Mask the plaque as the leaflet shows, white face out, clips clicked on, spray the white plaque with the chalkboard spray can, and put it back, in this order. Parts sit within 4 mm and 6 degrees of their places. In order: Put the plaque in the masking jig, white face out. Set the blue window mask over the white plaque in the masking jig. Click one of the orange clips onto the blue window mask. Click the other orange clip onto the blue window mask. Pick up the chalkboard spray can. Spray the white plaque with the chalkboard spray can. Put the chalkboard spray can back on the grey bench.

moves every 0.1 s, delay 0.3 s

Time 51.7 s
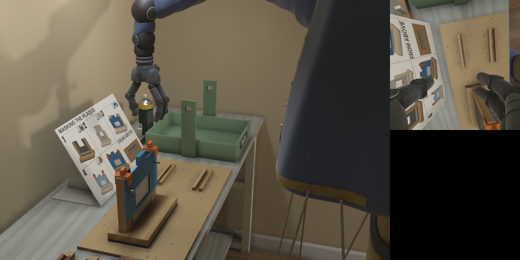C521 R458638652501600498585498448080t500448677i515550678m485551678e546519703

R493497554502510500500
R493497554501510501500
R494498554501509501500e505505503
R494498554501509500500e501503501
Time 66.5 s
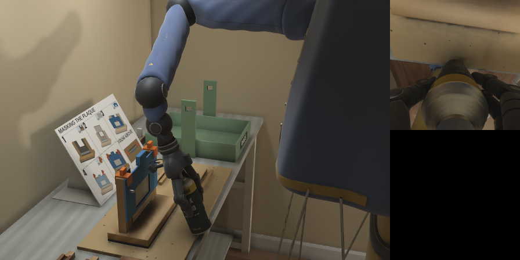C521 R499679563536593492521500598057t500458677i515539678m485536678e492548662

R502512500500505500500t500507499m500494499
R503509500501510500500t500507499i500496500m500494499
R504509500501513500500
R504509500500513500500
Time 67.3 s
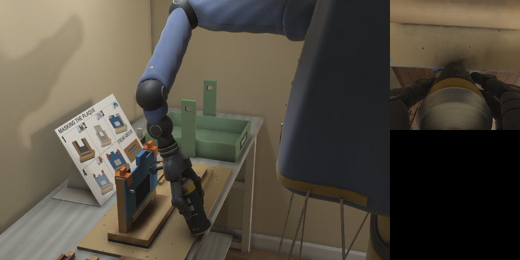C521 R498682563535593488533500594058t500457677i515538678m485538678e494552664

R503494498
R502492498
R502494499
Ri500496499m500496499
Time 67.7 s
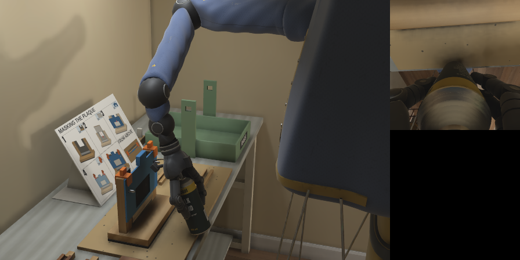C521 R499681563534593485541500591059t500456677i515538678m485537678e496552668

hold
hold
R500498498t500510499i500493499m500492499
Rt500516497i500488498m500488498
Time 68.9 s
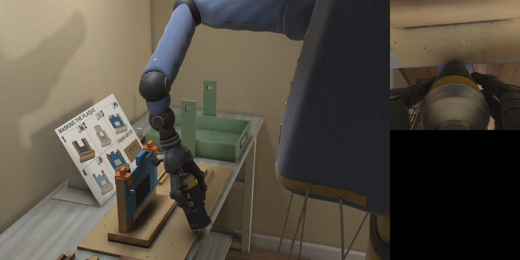C521 R499675563534593485543500590057t500458676i515538678m485536678e497549669

R492449533501514502500e544466538
R489453548501517501500e557469546
R486463560501519501500e565476547
R484473565502520502500e565484541
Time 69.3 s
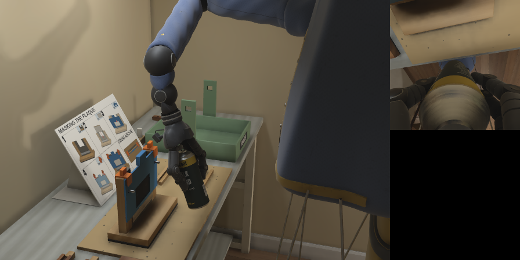C521 R498658568529594482554500584057t500458676i515538678m485536678e504538676

R483482567503520502500e563492537
R482487568503521501500e560495532
R482490569503522501500e557497526
R482491569504522501500e552499522
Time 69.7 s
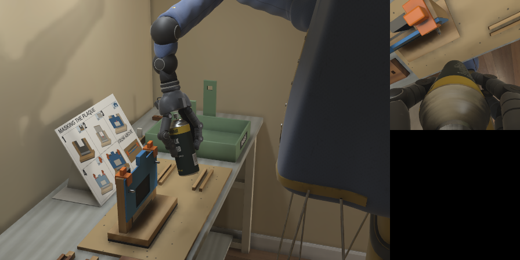C521 R491644594521595476575500566057t500458676i515538678m485536678e530528695

R482490569504522502500e547500517
R482489569505523502500
R482489570505524501500
R482490570505524501500
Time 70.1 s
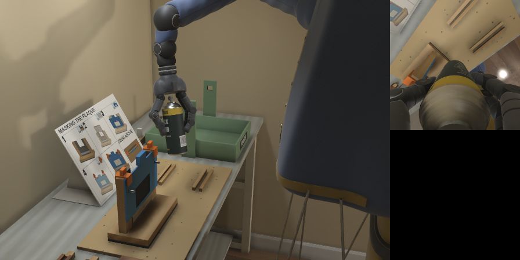C521 R483640623512596474592499539057t500458676i515538678m485536678e553526707

R482490569505524500500e524500506
R482490569505524500500e519497504
R481489569505524500500
R481489569505524500500
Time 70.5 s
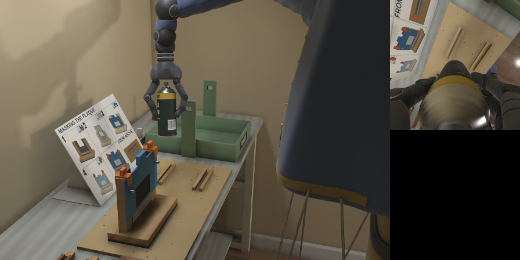C521 R475637653502597477600499506057t500458676i515538678m485536678e570527713

R481489569505525499500
R481489569505525499500e496498499
R481489569505525499500e488496497
R481489569505524498500e482493495
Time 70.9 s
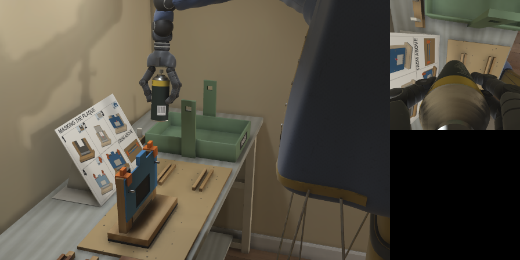C521 R468634679496598481597499475057t500458676i515538678m485536678e576526714

R480489568505524498500e475487492
R480489568505524498500e468487490
R480489569504523498500e463494489
R481492569504522498500e455501487
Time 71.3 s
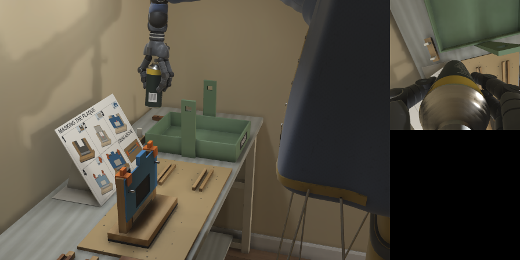C521 R460630713494599489580498440057t500458676i515538678m485536678e573525713

R481500564504521498500e449505484
R482507559504519497500e444512480
R484519551504518497500e440523478
R487536541503518498500e440537477
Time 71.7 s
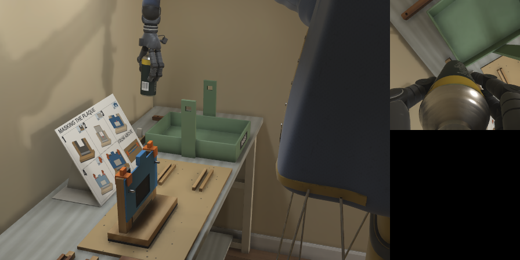C521 R452628742494600494556498417057t500458676i515538678m485536678e560521709

R490552529503518498500
R494564515503519497500
R497568503503518497500
R499566497502516498500
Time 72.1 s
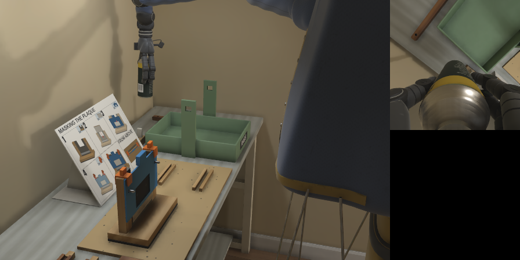C521 R446639763497600496531498405057t500458676i515538678m485536678e539528701

R501558495502513499500
R500549494502510499500e470549475
R501539495501506499500e469543473
R500528495e473538474
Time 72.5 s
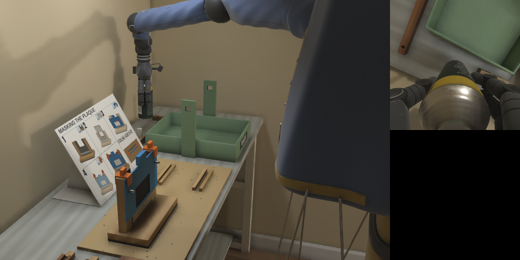C521 R445667766501600498507498400057t500458676i515538678m485536678e525549694

R502518495501501500500e481532480
R503509495
R504503496
hold
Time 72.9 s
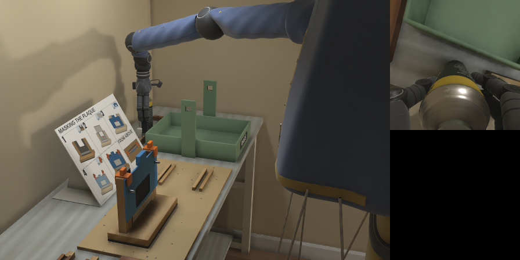C521 R444683766502600499500499400057t500458676i515538678m485536678e517564687

hold
R504498495t500513498i500490499m500489498
R505499495t500505499i500496499m500496499
R505498495t500499500i500501500m500501500
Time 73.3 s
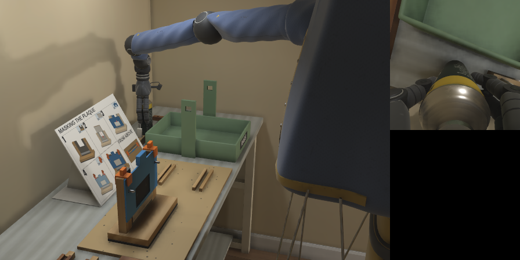C521 R444684766502600499499499400057t500458676i515538678m485537678e515567684

Rt500498500i500502500m500502500
Rt500497500i500503500m500503500
R504497495t500496500i500504500m500504500
R504492495t500490500i500512500m500514500
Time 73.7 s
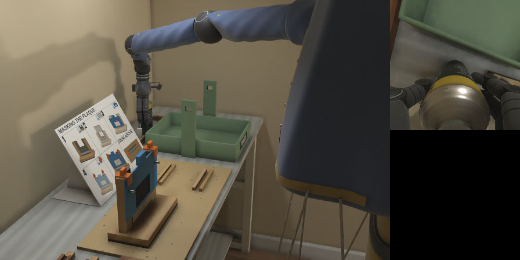C521 R444684766502600500499500400060t500456676i515539678m485538678e515567685

R504485495t500493500i500510500m500511500
R505475495t500496500i500507500
R506466496i500502500
R505458495
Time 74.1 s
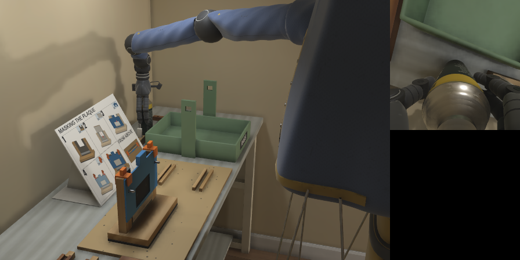C521 R444684766502600500499500400070t500452677i515544678m485543678e516566685

R505453495
R503450495
R504450496
R503451496
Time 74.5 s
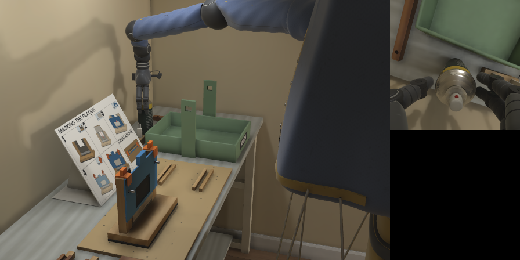C521 R444669766501600500499500400080t500448677i515551678m485551678e522555691

R504453497
R503459497
R503467497
R503476496
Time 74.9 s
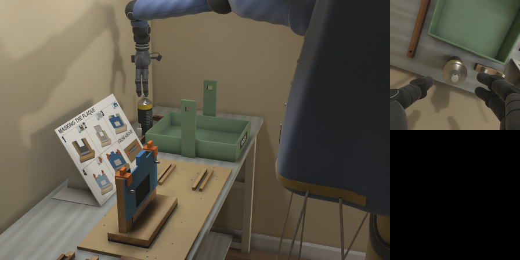C521 R444649766501600500499500400081t500448677i515551678m485551678e527541695

R503483496
R503490497
hold
hold
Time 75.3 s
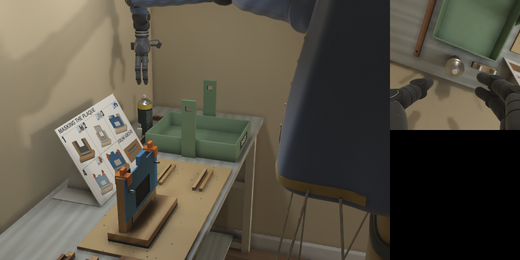C521 R444637766501600500499500400081t500448677i515551678m485551678e527534695

hold
hold
hold
R505498496
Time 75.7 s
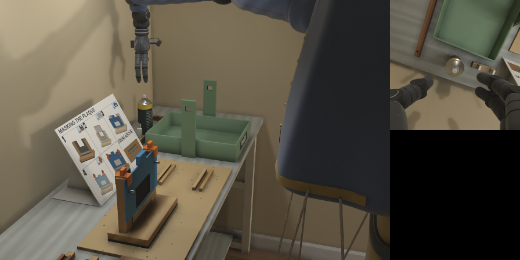C521 R444635766501600499499499400081t500448677i515551678m485551678e527533694

R505498495
hold
hold
hold
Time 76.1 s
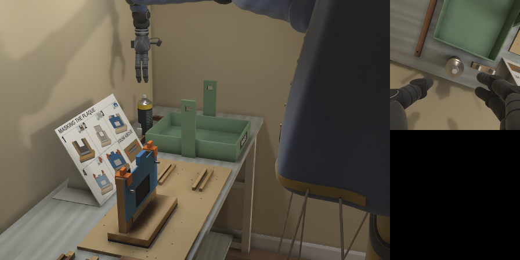C521 R445635766502600499499499400081t500448677i515551678m485551678e528532695

hold
hold
R503498497
hold
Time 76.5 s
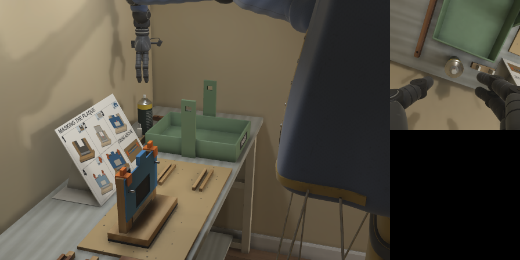C521 R445635765502600499499499400081t500448677i515551678m485551678e528532695

hold
hold
hold
hold
hold
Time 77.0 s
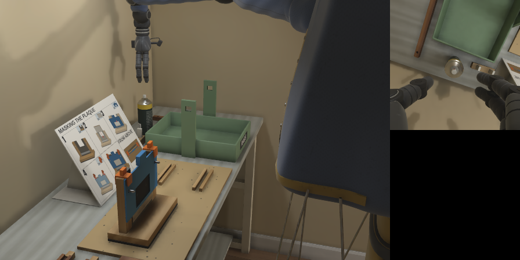C521 R445635765502600499499499400081t500448677i515551678m485551678e529532695

hold
hold
hold
hold
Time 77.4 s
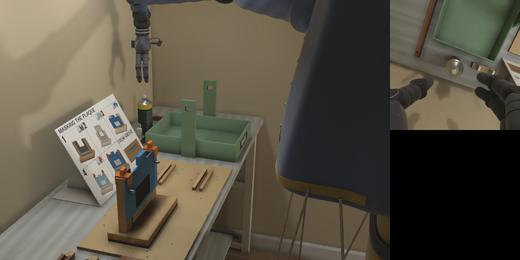C521 R445635765502600499499499400081t500448677i515551678m485551678e529532695

hold
hold
hold
hold
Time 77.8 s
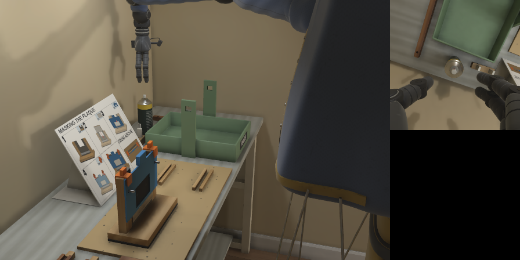C521 R445635765502600499499499400081t500448677i515551678m485551678e529532695

done
